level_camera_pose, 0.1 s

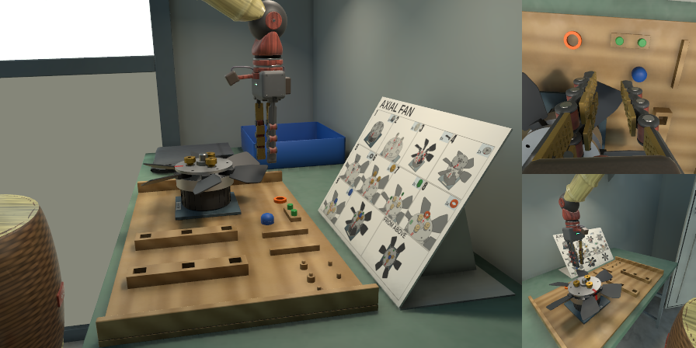R 11 232 985, -1 100 0, 28 0 -96, 28. Base. Camera 387, -1 28 96, 100 3 0
R503558496499600500528500404028 B500500500

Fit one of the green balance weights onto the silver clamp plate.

R512564494500600500528500404028
